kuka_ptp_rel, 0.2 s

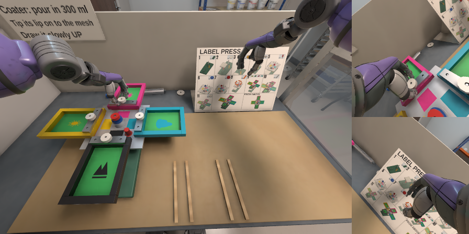R joints 142 59 -109 86 93 -55 14, 618 -304 229, 0 0 -100, 97 25 0, 39, tips 15 20 124, 24 73 125, 6 74 125, -10 40 66. L joints 141 59 -117 113 70 -51 48, 543 201 154, -1 0 -100, -96 27 1, 29, tips 16 -25 124, 24 -69 125, 6 -70 125, -10 -42 58. Torso joints 389. Base. Head -3 50. Camera 177 -3 464, 65 -3 -76, -4 -100 0

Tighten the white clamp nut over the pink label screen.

R: PTP_REL {A1 0.00, A2 -0.06, A3 0.00, A4 -0.03, A5 -0.01, A6 -0.01, A7 0.03}
R: GRIP(39.3)
L: PTP_REL {A1 -1.31, A2 -5.00, A3 1.79, A4 1.90, A5 -7.23, A6 -14.62, A7 26.97}
L: GRIP(29.2)
